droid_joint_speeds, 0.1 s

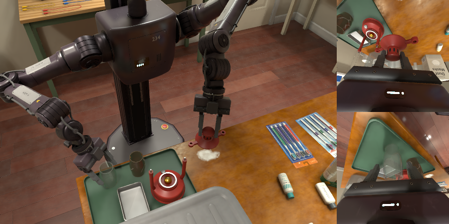R joints -27 77 33 124 -71 -2 78, 432 -324 76, 40 30 -87, -61 79 0, 78. L joints 137 22 -122 101 -45 19 139, 558 4 236, 40 -30 -87, 60 80 0, 40. Torso joints 583. Base. Camera 978 -385 915, -60 34 -72, 49 87 1

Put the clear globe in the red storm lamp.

[0.00, 0.00, 0.00, 0.00, 0.00, 0.00, 0.00, 0.51, 0.00, 0.00, 0.00, 0.00, 0.00, 0.00, 0.00, 0.75, 0.000, 0.000, 0.000, 0.00]
